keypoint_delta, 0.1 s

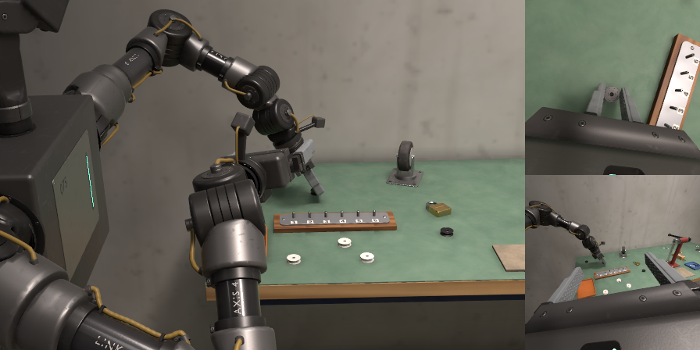R 3 441 1094, 33 7 94, 93 -23 -30, 110. L 107 739 1610, 48 87 6, 13 0 -99, 27. Camera 775, -1 40 92, 100 3 0

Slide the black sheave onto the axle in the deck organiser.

R500500499 L503472473496500522505501469
